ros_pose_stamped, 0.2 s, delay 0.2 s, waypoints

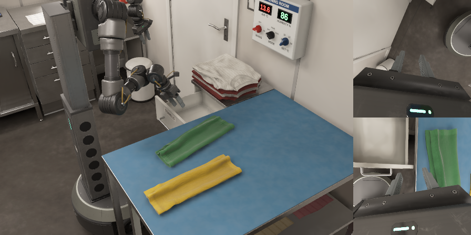R 316 -338 918, 44 -18 -88, 26 -91 32, 53. L 453 341 980, 26 0 -97, -91 -34 -24, 38. Base. Camera -401 -1751 1959, 36 73 -58, 88 -47 -4
right_pose: {position: {x: 0.3160, y: -0.3384, z: 0.9178}, orientation: {x: 0.954, y: 0.167, z: 0.210, w: 0.130}}
right_gripper: {position: 0.0527}
left_pose: {position: {x: 0.4533, y: 0.3407, z: 0.9798}, orientation: {x: -0.812, y: 0.569, z: -0.110, w: 0.074}}
left_gripper: {position: 0.0381}
base: {forward: 0.0000, left: 0.0000, turn_left: 0.000}

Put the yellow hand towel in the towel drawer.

right_pose: {position: {x: 0.3233, y: -0.3649, z: 0.9231}, orientation: {x: 0.969, y: 0.099, z: 0.195, w: 0.115}}
left_pose: {position: {x: 0.4536, y: 0.3410, z: 0.9802}, orientation: {x: -0.810, y: 0.571, z: -0.110, w: 0.075}}
